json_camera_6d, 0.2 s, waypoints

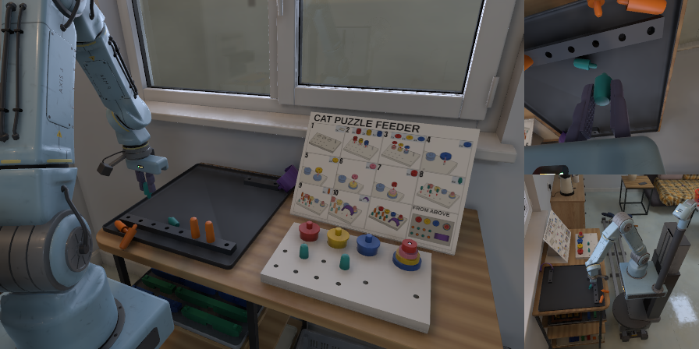R -312 30 890, 4 90 44, -90 -16 40, 19. Base. Camera 532, -3 -90 -44
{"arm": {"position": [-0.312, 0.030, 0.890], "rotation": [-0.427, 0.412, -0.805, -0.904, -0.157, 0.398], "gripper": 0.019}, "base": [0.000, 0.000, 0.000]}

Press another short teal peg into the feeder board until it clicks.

{"arm": {"position": [-0.219, 0.021, 0.848], "rotation": [-0.431, 0.418, -0.799, -0.901, -0.163, 0.401], "gripper": 0.000}, "base": [0.000, 0.000, 0.000]}
